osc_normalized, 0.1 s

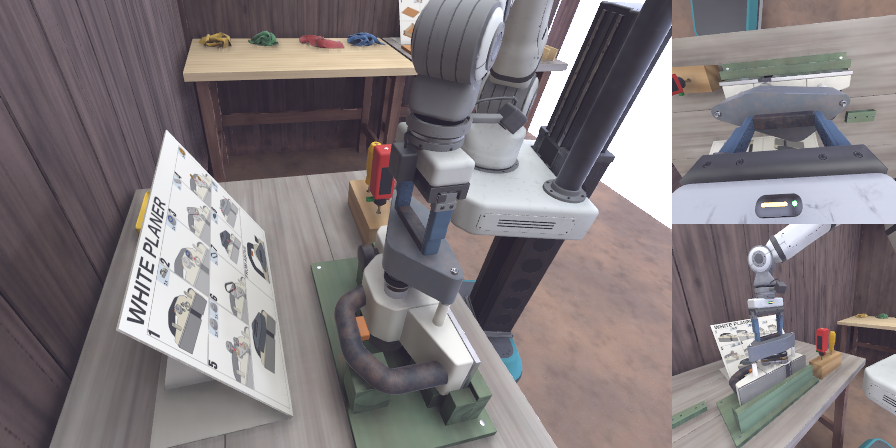R 335 474 237, -1 0 -100, -26 97 0, 84. Base. Camera 444 856 537, 0 -78 -63, -100 -3 4

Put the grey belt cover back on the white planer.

[-0.007, -0.003, -0.061, 0.000, 0.000, 0.000, -0.35, 0.000, 0.000, 0.000]
